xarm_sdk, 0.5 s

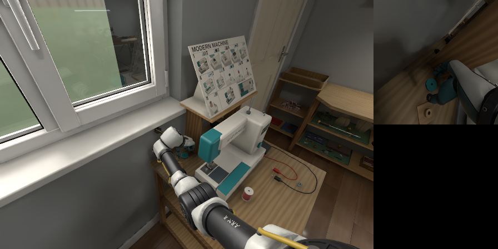R 619 -392 755, 0 -3 -100, 38 -92 3, 56, tips 15 11 125, 24 83 126, 6 82 125, -10 40 66, -21 39 59. Base. Head -33 34. Camera 100 -47 1415, 66 -45 -61, -54 -84 4
arm.set_servo_cartesian([618.6, -391.5, 755.2, 178.5, 0.5, 22.5])
arm.set_gripper_position(498)
arm.move_thumb(14.7, 11.0, 124.8)
arm.move_index(23.8, 82.6, 125.9)
arm.move_middle(6.2, 81.9, 125.2)
arm.move_ring(-9.8, 40.3, 66.3)
arm.move_little(-21.3, 39.2, 59.4)
base.move(0.0, 0.0, 0.0)
head.move(-32.9, 34.0)

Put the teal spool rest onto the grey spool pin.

arm.set_servo_cartesian([617.4, -397.8, 735.9, 179.5, 0.6, 22.4])
arm.set_gripper_position(545)
arm.move_thumb(14.8, 11.0, 124.8)
arm.move_index(23.8, 82.7, 125.9)
arm.move_middle(5.3, 92.6, 124.2)
arm.move_ring(-9.9, 40.2, 66.4)
arm.move_little(-21.0, 39.2, 59.4)
head.move(-32.7, 34.0)
